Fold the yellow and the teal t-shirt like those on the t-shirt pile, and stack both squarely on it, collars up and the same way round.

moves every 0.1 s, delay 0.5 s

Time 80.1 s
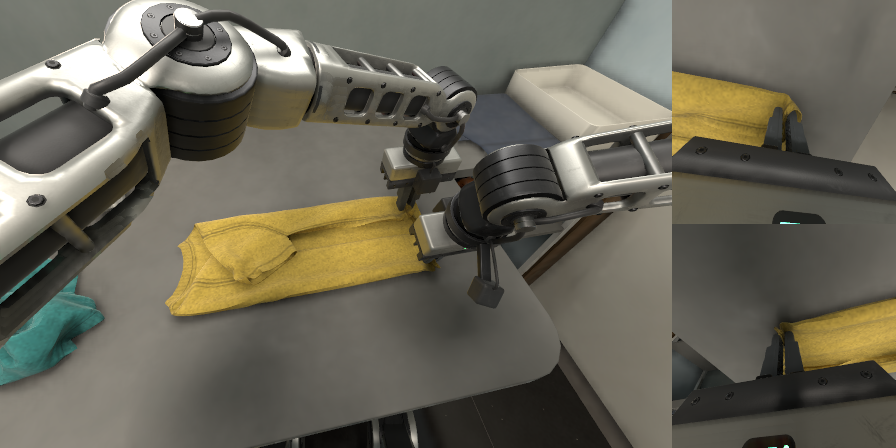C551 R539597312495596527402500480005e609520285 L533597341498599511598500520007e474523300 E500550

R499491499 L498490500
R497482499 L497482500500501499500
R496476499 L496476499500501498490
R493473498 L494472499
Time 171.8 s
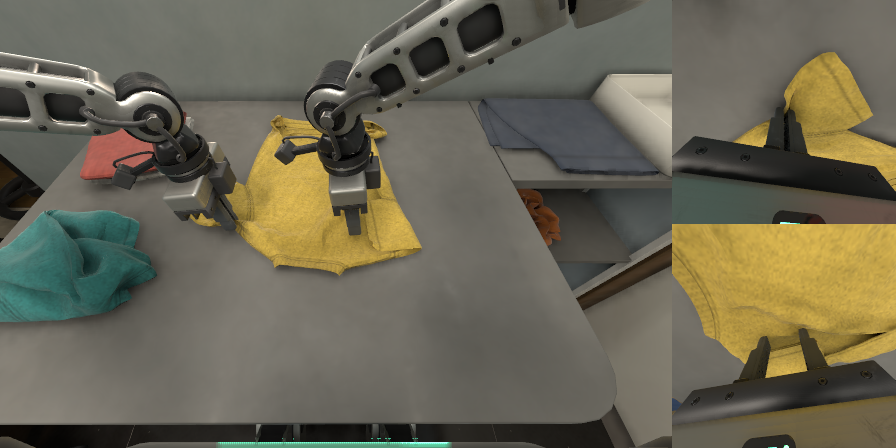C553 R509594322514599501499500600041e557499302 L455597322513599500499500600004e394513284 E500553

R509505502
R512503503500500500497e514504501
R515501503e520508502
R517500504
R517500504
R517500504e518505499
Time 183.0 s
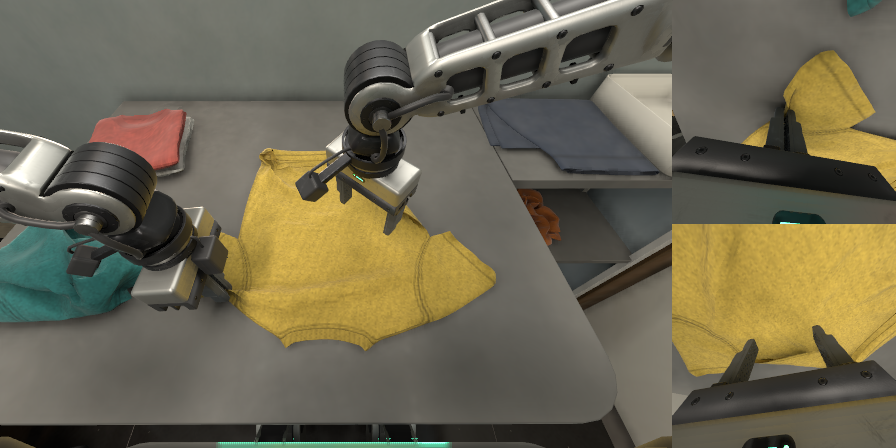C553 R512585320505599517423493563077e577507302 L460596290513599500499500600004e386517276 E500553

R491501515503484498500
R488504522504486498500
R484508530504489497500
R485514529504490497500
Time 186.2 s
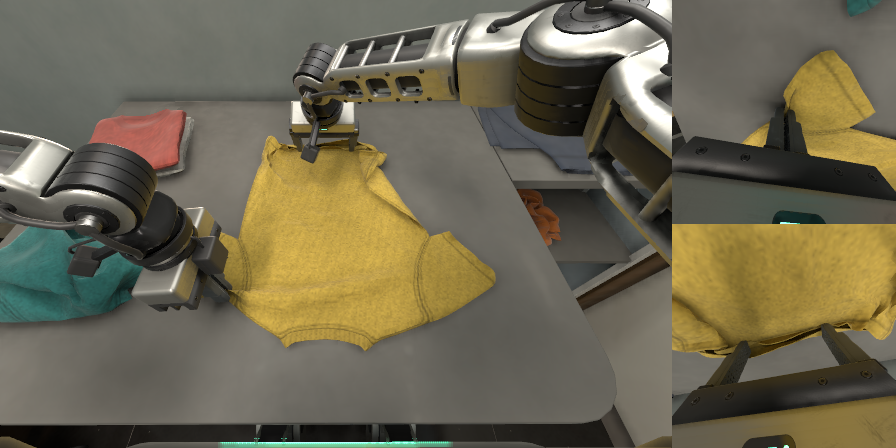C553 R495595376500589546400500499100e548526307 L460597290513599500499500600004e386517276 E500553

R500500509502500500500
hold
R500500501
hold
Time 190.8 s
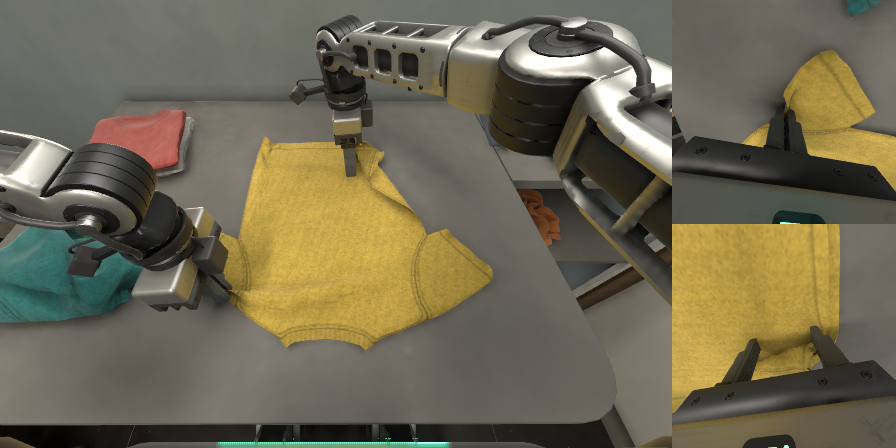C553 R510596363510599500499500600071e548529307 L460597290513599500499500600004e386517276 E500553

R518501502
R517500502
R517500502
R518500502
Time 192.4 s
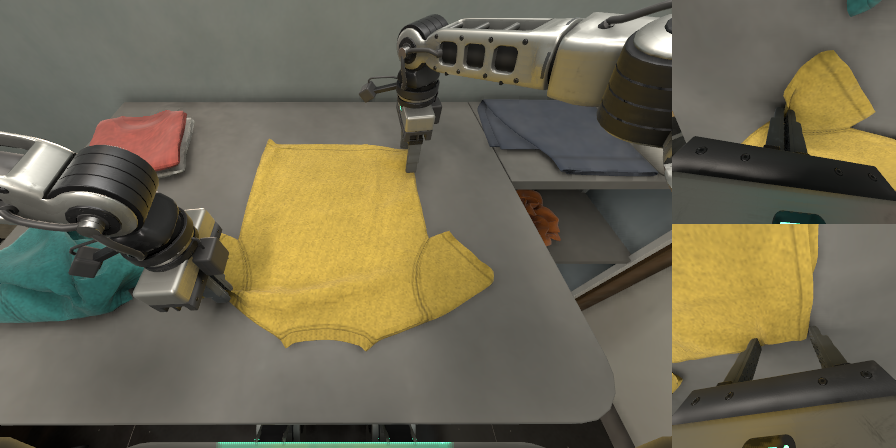C553 R540596366510600500499500600068e571526306 L460597290513599500499500600004e386517276 E500553

R514491500
R511489501
R509489500
R508492500
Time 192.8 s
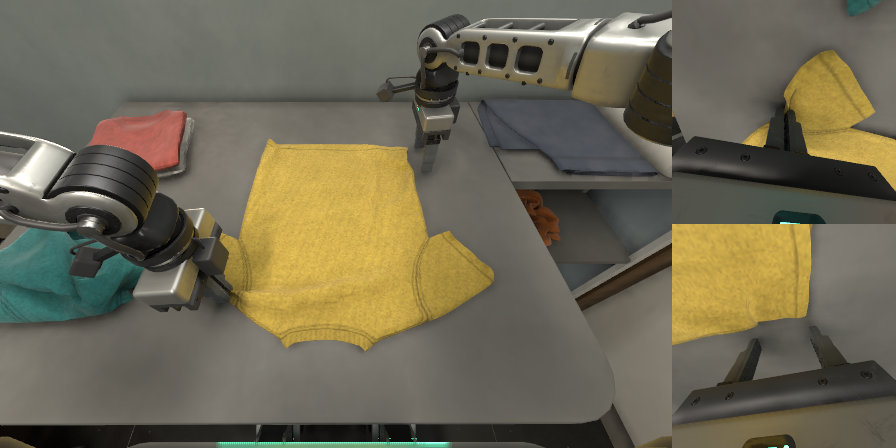C553 R547596367510600500499500600068e576526305 L460597290513599500499500600004e386517276 E500553

R506494500
R503497500
R501499500
hold
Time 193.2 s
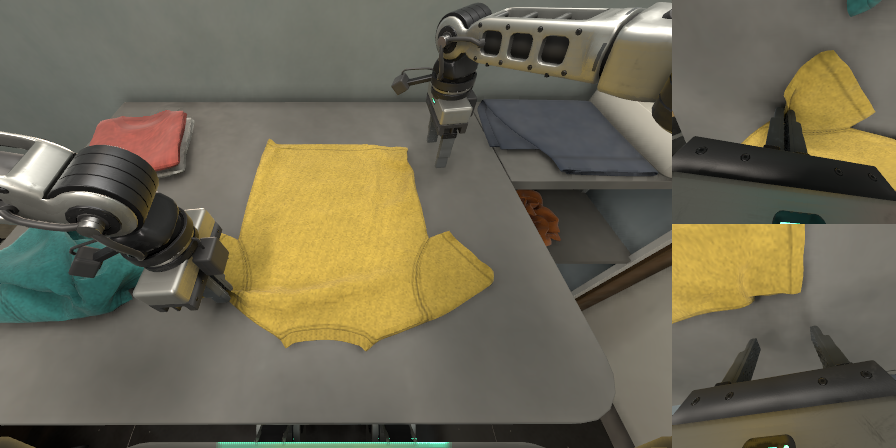C553 R553592367510600501499499600071e580524304 L460597290513599500499500600004e386517276 E500553

hold
L500500499500500500521
Le497505498
L500499499
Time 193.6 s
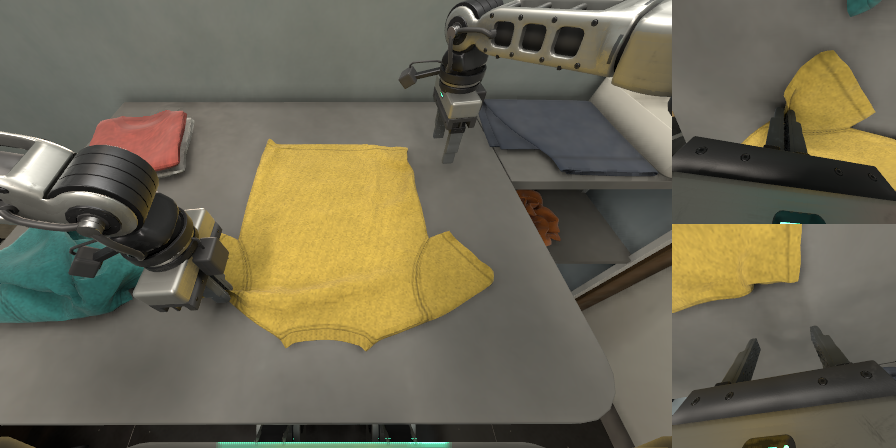C553 R555590367510600500499500600071e582523303 L460597290513599500499500600004e386517276 E500553

L500498498e496506497
hold
hold
hold
R495497500501497500497 L500496499
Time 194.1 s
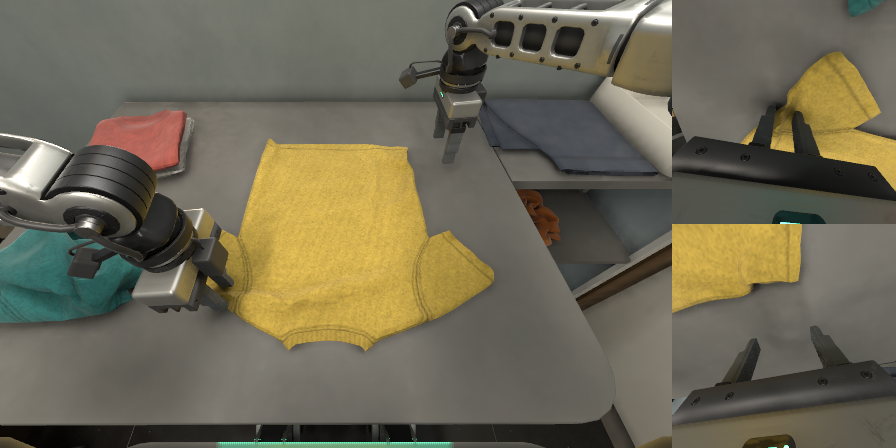C553 R555590367510600500499500600071e582523303 L460597289513599500499500600025e386518275 E500553

R490493501502493500493 L499492497500500500503e496502495
R485489501503489501500 L499488495e495503493
R480488501503486502494 L499486494e495501493
R476487502504484502500 L499485495
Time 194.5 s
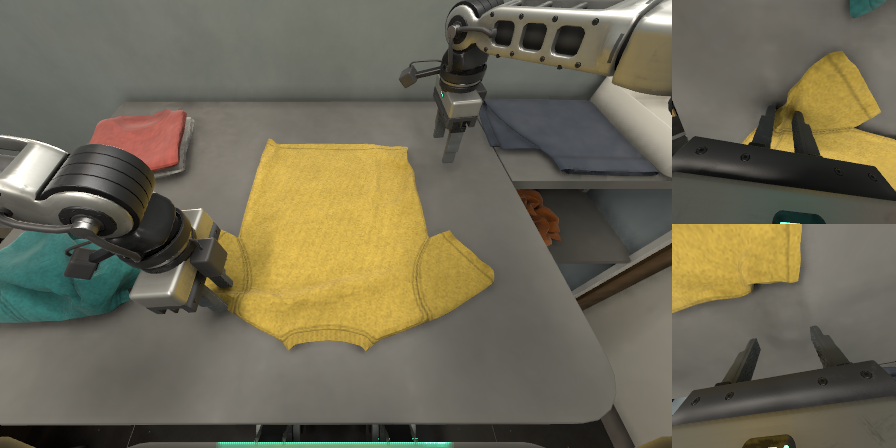C553 R555590367510600500499500600071e582523303 L460596289514599500499500600025e385519275 E500553

R472487502504483501496 L499487497500501500503
R473489501504484501500 L499491499500505501500
R475492501504485502497 L498495500501511501500
R476495501504486502500 L497497501502515502500
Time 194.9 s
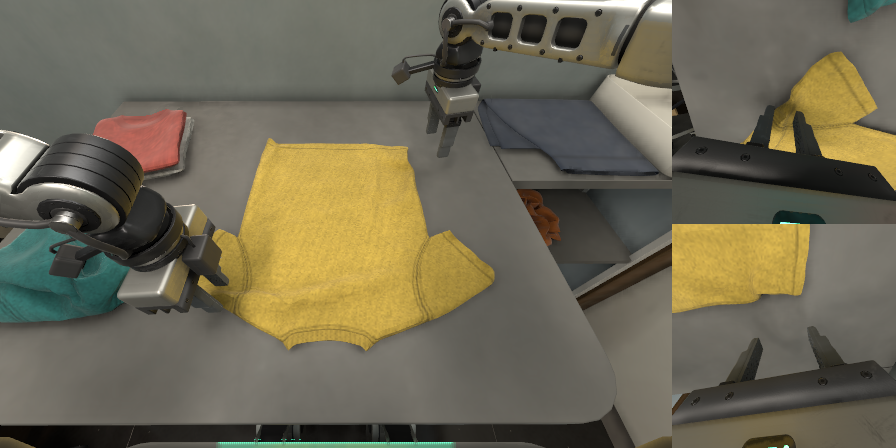C553 R549585367508600506484496599058e581520303 L460591287514599501499500600028e383520272 E500553

R476497501504487501500 L495498502502517502500
R475498501504486499500e488495503 L495499503503518502500
R474499501505486497497 L494499504503518503503
R471500500505485496500 L493499504503519503500
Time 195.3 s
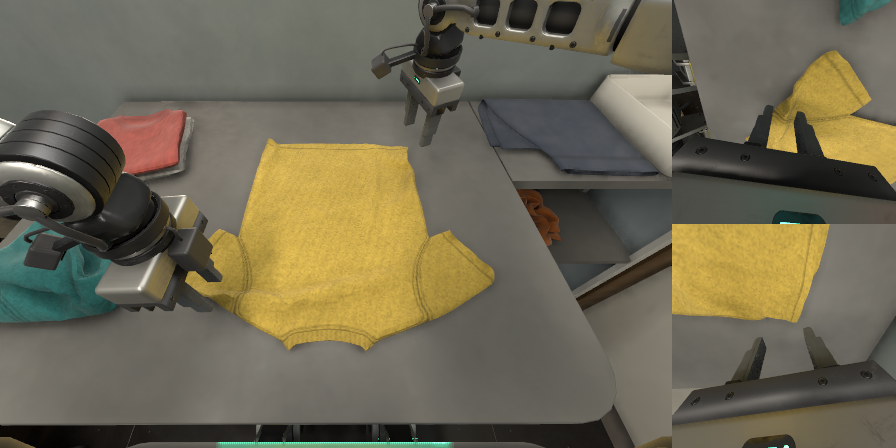C553 R537581367504599513461489591051e579518303 L459587286513599500507499600031e383518271 E500553

R468501500505484495500 L493498506503519503500
R466501500506484495500 L492499507502518503500e499495498
R464502501506485495500 L492499507502518502500
R463502501506485495500 L492499507503518502500
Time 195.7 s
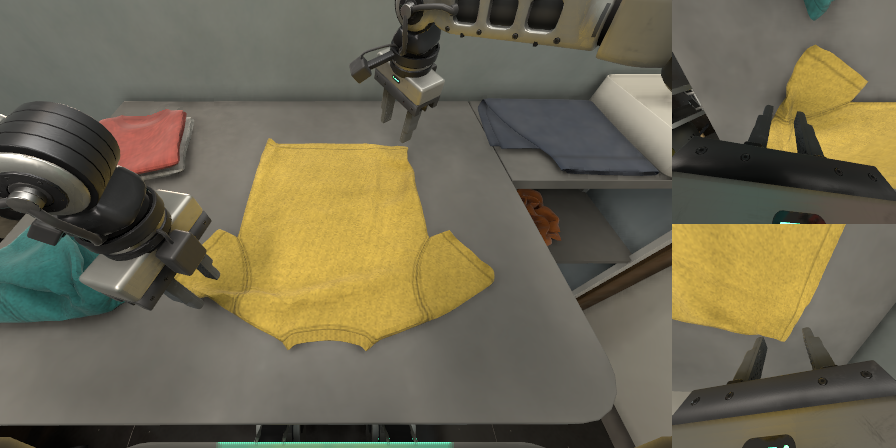C553 R526580368501598520442484580048e574517304 L457586287509600501533496594034e383518271 E500553

R461501500505484495497 L491499507503518503500
R462501500505484495500 L491499507502518503500
R462502500506484495497 L492499508502518503503
R462502501506484495500 L492499508503519502500
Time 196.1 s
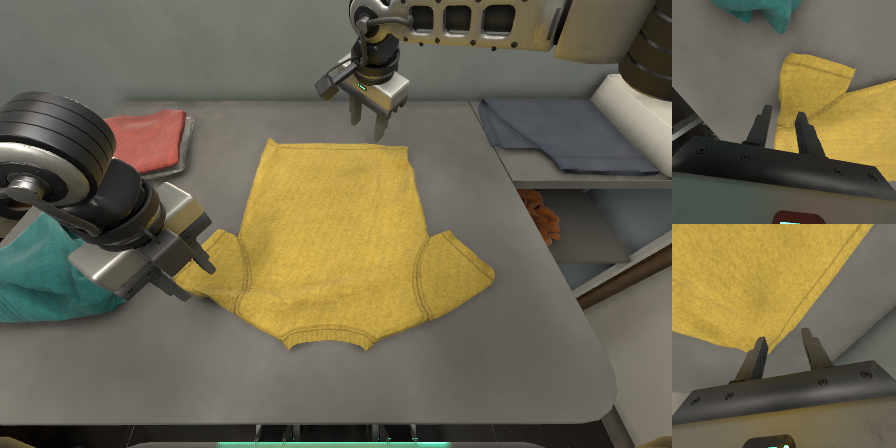C553 R513580368503596528426483565048e567516306 L454586290506600502556495583034e382517270 E500553

R463502501506485495500 L492499507503519502500
R466502500506485495500 L492499507503518503500
R469503500506484495500 L493500507503518503500
R471503501506484495500 L494500506502518503500
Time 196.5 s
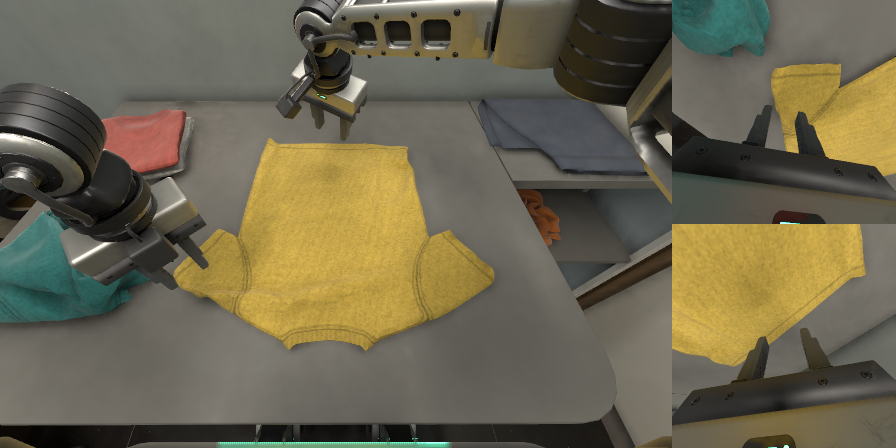C553 R494581368502593538410486540044e552518307 L449585293503600505579495561037e381517268 E500553

R474503501506484495497 L494500505502518502500e498498495
R478502501506484495500 L495500504503518502500
R482503501505485496500 L496500504503518502500
R484508501504489497500 L496505504502514502500
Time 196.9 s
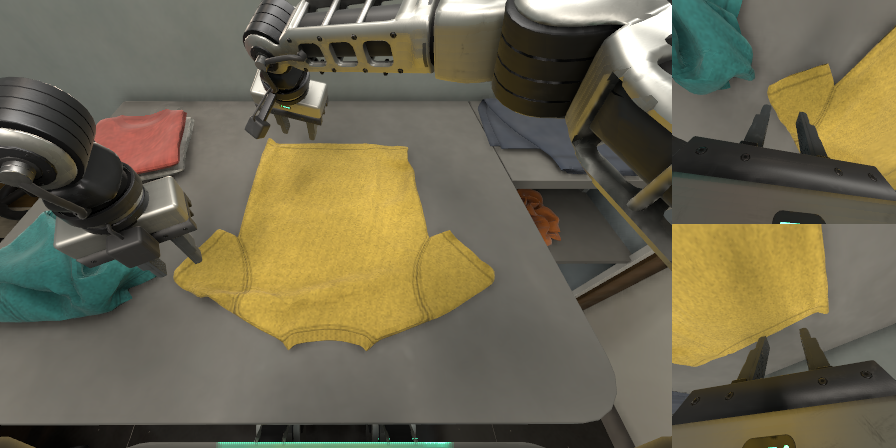C553 R479582368499589546402491517044e540520305 L446585296501600509593496536037e379518265 E500553

R485513502503493498500 L496510504501509502500
R488516503501496499500 L497515502
R493515503 L498517501
R498510502 L499512501
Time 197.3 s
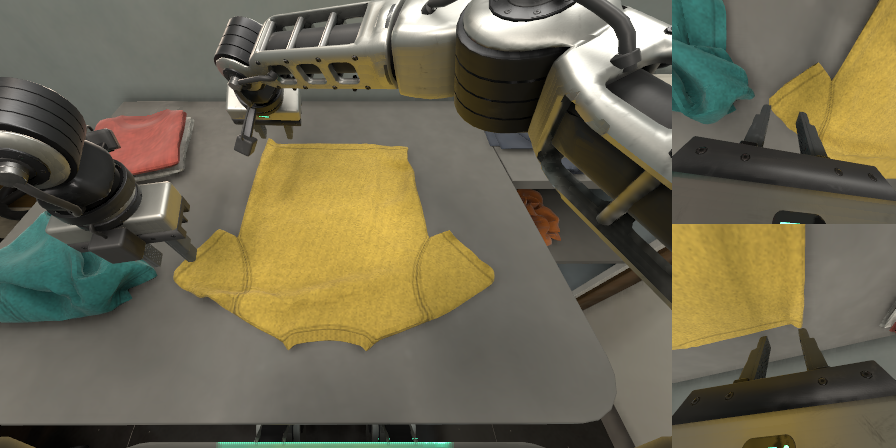C553 R470583368495585552400497495041e534521304 L444585298500599512599498513037e379518263 E500553

hold
R500500500
hold
L500500500
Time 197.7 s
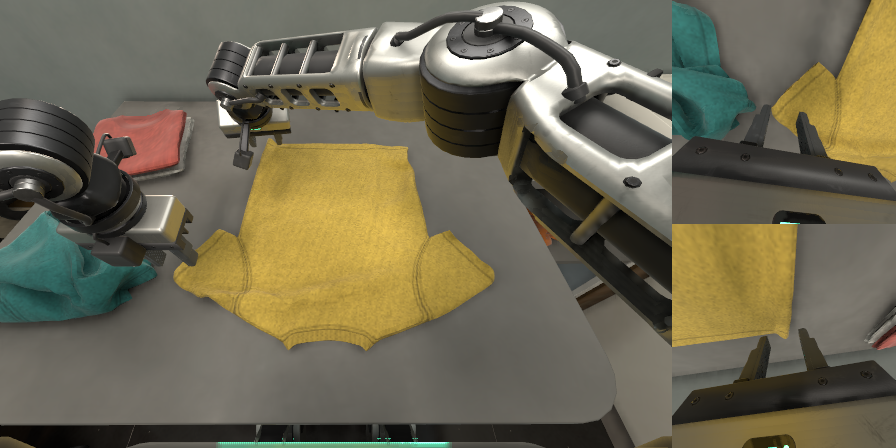C553 R464589369492584554401500485041e527527301 L442591300500599513600500501037e378520263 E500553

R499503501 L499502500
R498506501 L498505500
R498508501 L498507500
R498508501 L498507500
R499506502 L498505500
R499504501 L499503500
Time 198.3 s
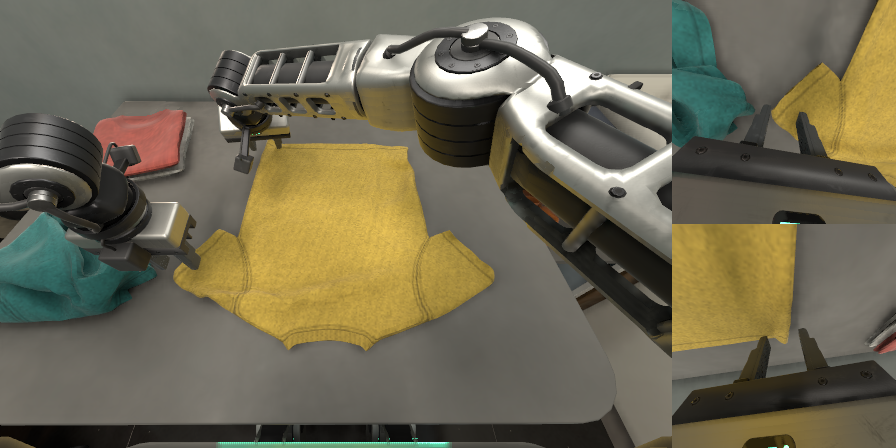C553 R464590370492584554401500485041e527528301 L442592300500599514600500501037e378521264 E500553

R499503501 L500502500
R499502500 L500502500
R499501500 L499502500
hold
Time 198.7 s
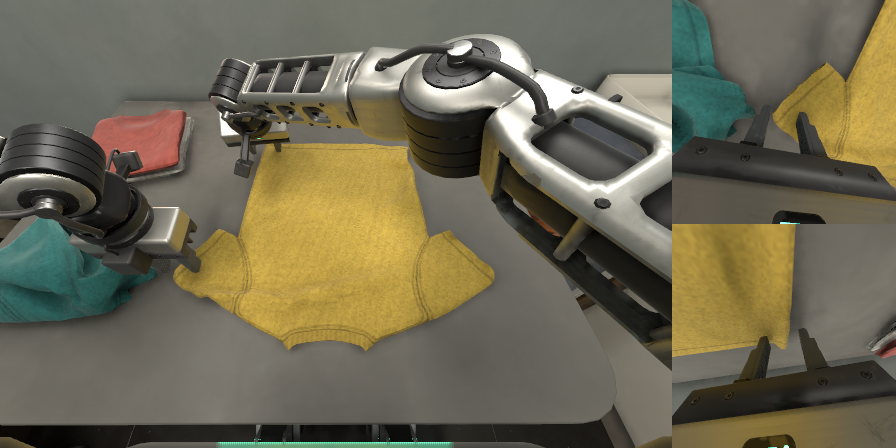C553 R463594370492584554401500485041e525531300 L441595300500599513600500501037e378522263 E500553

L500500500
hold
hold
R500501501 L500501500
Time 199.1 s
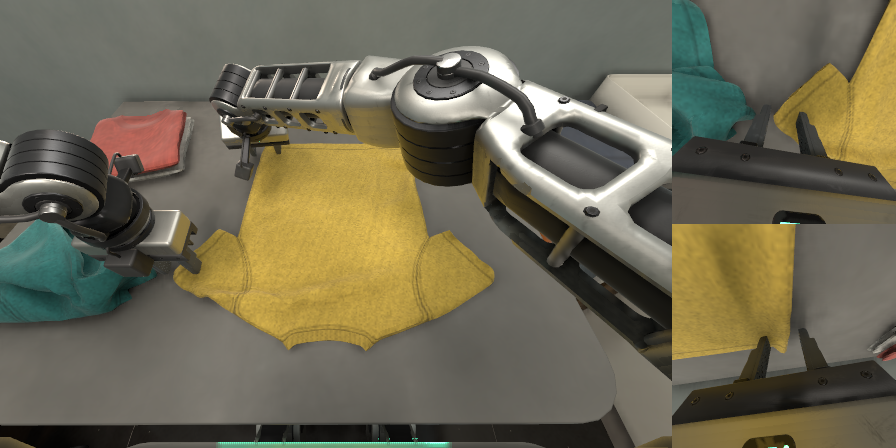C553 R463595370492584554401500485041e524532300 L441596300500599513600500501037e378522263 E500553

R500502501
R500503501 L500501500
R500502501500500500495 L500501500500500500497
R501502501 L501502500
R501503501500500500496 L502502501500500500497
R502502501
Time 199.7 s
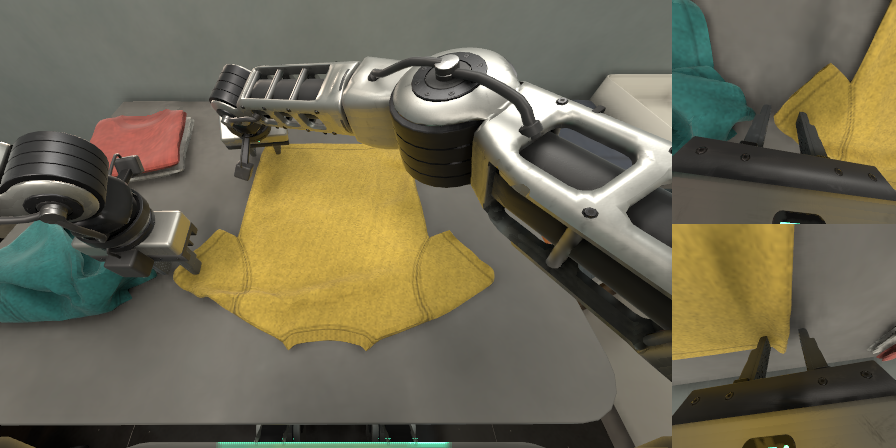C553 R463595371492584554401500485041e523532299 L441596300500599513600500501037e378522263 E500553

R502503501500500500496 L501501500500500500496
R503503502 L502502500
R502503501500500500496 L502502500500501500497
R503503501 L502502500
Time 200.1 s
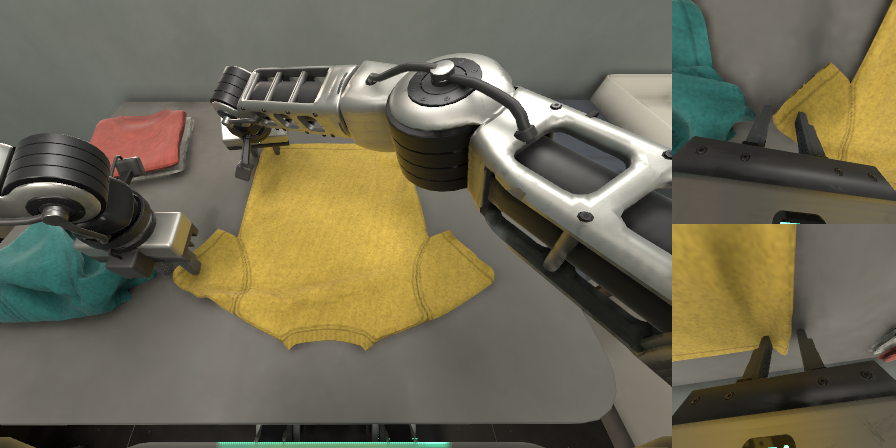C553 R463596371492584554401500485032e523533299 L441597300500599514600500501030e378523264 E500553

R502504501499500500497 L502502500500500500496
R503504501 L502502500
R502504500500500500496 L501503500500500500496
R502504500 L502503500
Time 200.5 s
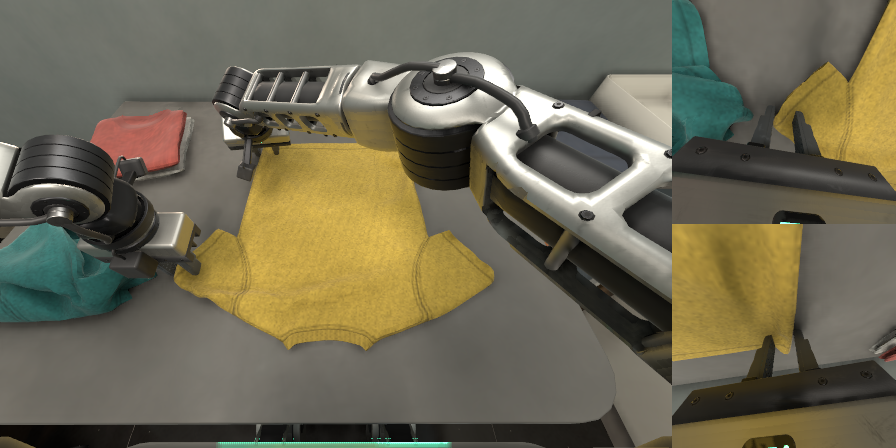C553 R463596372492583554401500485024e524533300 L442597300500599514600500501023e379523265 E500553

R502504500499500500496 L502503500499500500497
R503504501
R503504501499500500497 L501502500500500500497
L502502500
